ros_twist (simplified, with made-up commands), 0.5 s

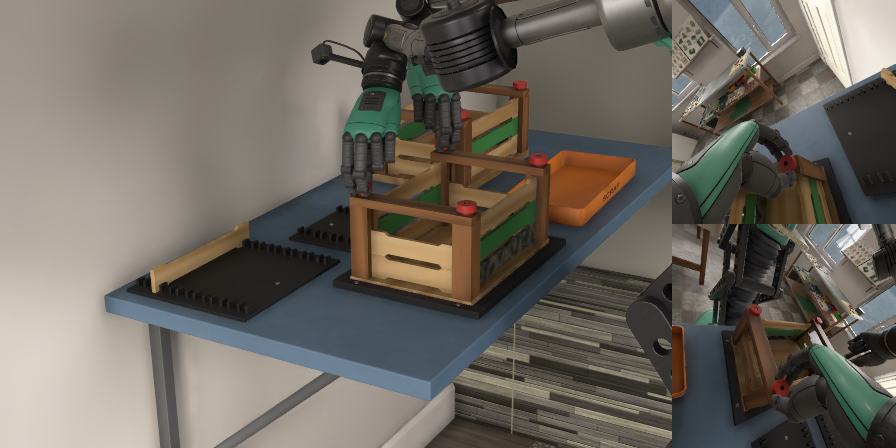R 519 -128 157, -1 1 -100, -71 70 1, 18, tips 16 30 124, 24 62 125, 5 62 126, -10 43 56, -22 41 51. L 521 121 157, -1 0 -100, 24 -97 0, 18, tips 15 -30 124, 24 -63 125, 5 -63 125, -10 -42 56, -22 -42 51. Base. Camera -285 1435 667, 51 -79 -35, -84 -54 -3

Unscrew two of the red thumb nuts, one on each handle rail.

right_twist: {linear: {x: 0.001, y: -0.002, z: 0.001}, angular: {x: 0.00, y: 0.01, z: -0.44}}
right_gripper: {position: 0.023}
right_thumb: {thumb_x: 0.000, thumb_y: -0.047, thumb_z: 0.014}
right_index: {index_x: 0.005, index_y: 0.028, index_z: 0.007}
right_middle: {middle_x: -0.001, middle_y: 0.027, middle_z: 0.009}
right_ring: {ring_x: 0.000, ring_y: 0.000, ring_z: 0.000}
right_little: {little_x: 0.000, little_y: 0.000, little_z: 0.000}
left_twist: {linear: {x: 0.000, y: -0.001, z: 0.003}, angular: {x: 0.00, y: -0.01, z: -0.45}}
left_gripper: {position: 0.024}
left_thumb: {thumb_x: -0.004, thumb_y: 0.044, thumb_z: 0.013}
left_index: {index_x: 0.004, index_y: -0.024, index_z: 0.005}
left_middle: {middle_x: -0.001, middle_y: -0.023, middle_z: 0.007}
left_ring: {ring_x: 0.000, ring_y: 0.000, ring_z: 0.000}
left_little: {little_x: 0.000, little_y: 0.000, little_z: 0.000}
cmd_vel: {linear: {x: 0.000, y: 0.000}, angular: {z: 0.000}}
